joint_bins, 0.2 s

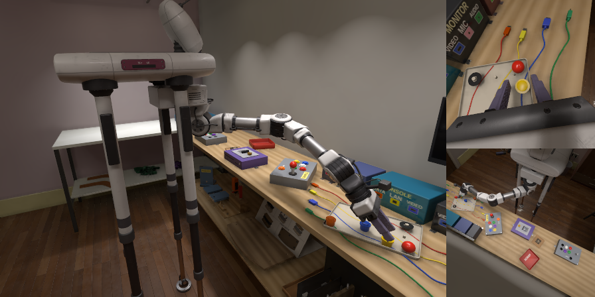R joints 34 90 102 71 122 50 -58, 536 -714 52, 31 -60 -73, -89 -46 -1, 44. Torso joints 590. Base. Camera -168 -1051 525, 42 85 -31, 89 -45 -3

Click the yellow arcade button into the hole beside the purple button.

129 125 129 127 131 126 127 101 128 128 128 128
